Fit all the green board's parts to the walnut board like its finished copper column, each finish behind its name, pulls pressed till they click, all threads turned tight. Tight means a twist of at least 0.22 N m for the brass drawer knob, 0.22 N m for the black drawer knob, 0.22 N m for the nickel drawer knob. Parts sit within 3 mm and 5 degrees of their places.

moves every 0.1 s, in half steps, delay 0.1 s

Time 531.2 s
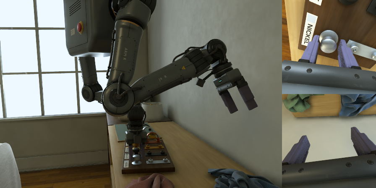C505 R584533429539590480485527595094e483520417 L493601500499600500592501539044e430525555

L501500498501402498500
L500500500501402498500
L499500502501402498500
L500500500500400497500
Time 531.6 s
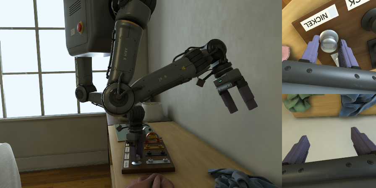C505 R584533429539590480485527595094e482520417 L493601500500600500539500592044e423525552

L501500498498400499500
L500500500500402500500
L500498500500402500500
L500498500501402498500
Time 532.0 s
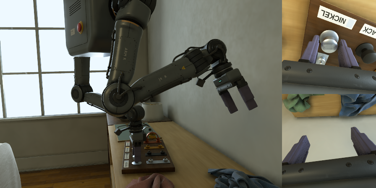C505 R584533428539590480485527595094e482520417 L493601500500600500463500593044e419525548

L500500500501400498500
L501500498500400500500
L501500498500400500500
L500500500500402500500
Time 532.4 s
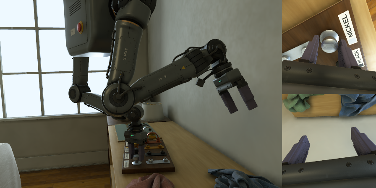C505 R584533428539590480485527595094e483520417 L493601500500600500408500540044e418525543

L500500500500402500460e501500477
L500500500502400501460
L502500501503406500460
L500500500501444498500
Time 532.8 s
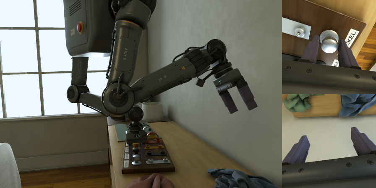C505 R584533429539590480485527595094e483520417 L493601500500600500406500466044e418525536

L497502500500484500500
L499500502500498500464
hold
hold
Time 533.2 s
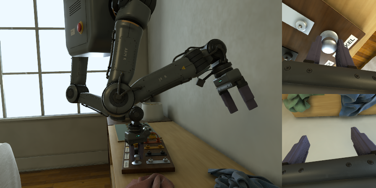C505 R584533428539590480485527595094e483520417 L493601500500600500409500459033e418525535

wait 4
L502500501500544500500
L502500501500588500500
L502500501500602500500
L503500503500602500500
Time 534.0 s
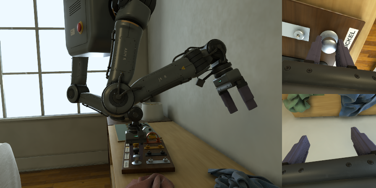C505 R584533429539590480485527595094e483520417 L493601500500600500400500510033e418525541

L503500503501602498500
L503500503501604498500
L504500501501604498500
L504500501501604498500
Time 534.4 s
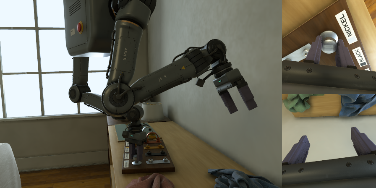C505 R584533428539590480485527595094e483520417 L492601500500600500436500577033e418525546

L504500501501604498500
L504500501501602498500
L506500499501602498500
L506500499498604499500
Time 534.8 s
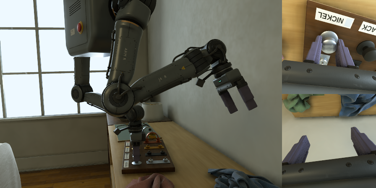C505 R584533429539590480485527595094e483520417 L492601500500600500510500600033e421525550

L506500499498604499500
L506500499498604499500
L505500497498602499500e537500518
L505500497498602499500
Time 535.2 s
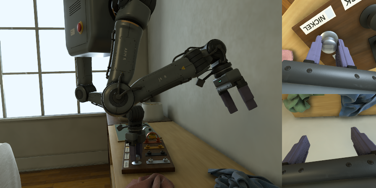C505 R584533429539590480485527595094e483520417 L493601501500600500577500563033e427525554

L505500497498604499500
L505500497498604499500
L504500495498604499500
L503500497500600500500
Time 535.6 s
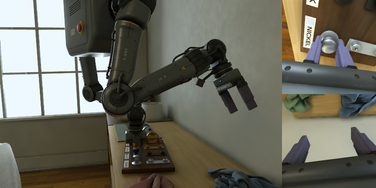C505 R584533429539590480485527595094e483520417 L493601500500600500600500491033e436524558

L502500501500470500500
hold
hold
hold
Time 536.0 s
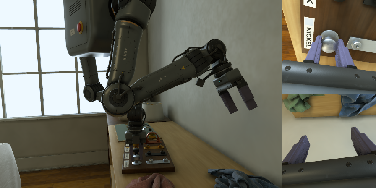C505 R584533428539590480485527595094e483520417 L493601500500600500600500504033e434524557

hold
L502500501500512500500
L502500501500528500500
L502500501500538500500
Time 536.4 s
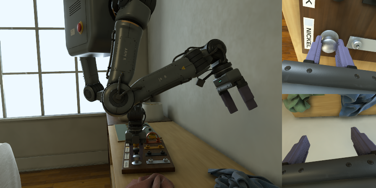C505 R584533428539590480485527595094e483520417 L493601500500600499600500495033e436524558

L502500501500540500500
L500500500500542500500
L500500500500542500500
L500500500500542500500
